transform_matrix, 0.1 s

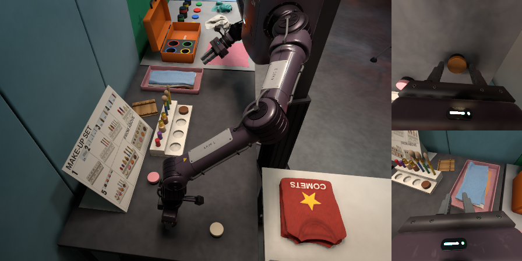R 258 -268 170, 81 14 -57, 17 -99 -1, 26. L 500 482 37, 14 -4 -99, 26 97 0, 62. Base. Camera 442 918 963, -7 -67 -74, -99 14 -3
right matrix: 0.563 0.167 0.809 0.258 0.091 -0.986 0.141 -0.268 0.822 -0.006 -0.570 0.170; gripper: 0.026
left matrix: -0.957 0.257 0.136 0.500 0.255 0.966 -0.036 0.482 -0.140 0.000 -0.990 0.037; gripper: 0.062
base: 0.000 0.000 0.000

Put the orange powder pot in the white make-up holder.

right matrix: 0.563 0.167 0.810 0.258 0.091 -0.986 0.141 -0.267 0.822 -0.006 -0.570 0.170
left matrix: -0.957 0.255 0.139 0.501 0.253 0.967 -0.035 0.481 -0.143 0.002 -0.990 0.029
